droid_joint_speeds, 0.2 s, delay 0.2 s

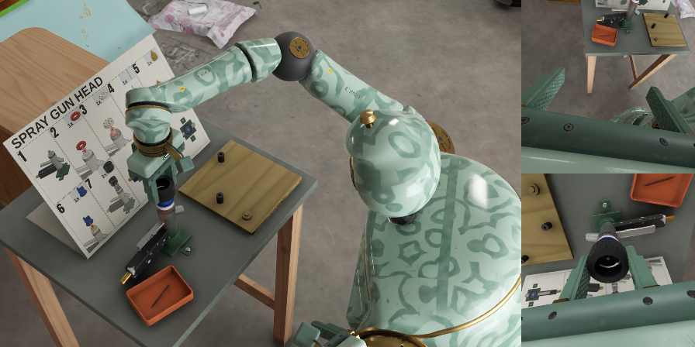R joints 139 11 -113 69 -89 106 -146, 604 -64 177, 0 0 -100, 27 96 0, 46. L joints 78 80 31 142 -88 127 -4, 276 272 317, 61 -45 -65, -59 -80 -1, 110. Torso joints 156. Base. Camera 213 651 1125, 17 -64 -75, -96 -27 1

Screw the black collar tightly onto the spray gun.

[-0.01, -0.01, 0.00, 0.00, 0.00, -0.01, 0.01, 0.69, 0.00, -0.01, 0.00, 0.00, -0.01, 0.01, 0.00, 0.00, 0.000, 0.000, 0.000, 0.00]
